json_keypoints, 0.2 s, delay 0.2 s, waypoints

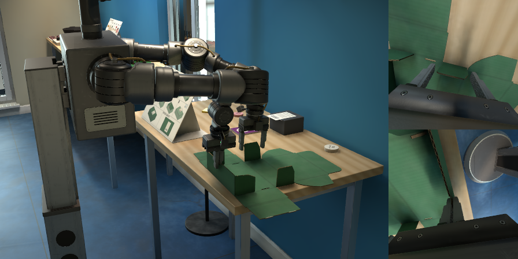R 439 -51 63, -1 14 -99, -100 -5 0, 3. L 629 64 62, -7 -1 -100, 100 5 -7, 84. Base. Camera -93 -1437 739, 29 89 -34, 95 -32 -3
{"right": {"points": [439.4, -67.1, 181.8, 449.9, -49.9, 62.9, 427.3, -51.1, 62.9]}, "left": {"points": [637.2, 65.2, 182.2, 680.4, 66.7, 58.7, 576.8, 61.1, 66.2]}, "base": [0.0, 0.0, 0.000]}

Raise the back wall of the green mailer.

{"right": {"points": [440.2, -66.9, 169.8, 449.0, -49.9, 50.9, 429.0, -51.0, 51.0]}, "left": {"points": [628.6, 65.3, 175.9, 672.4, 67.2, 52.5, 568.0, 61.3, 60.0]}, "base": [-0.4, 0.0, 0.000]}
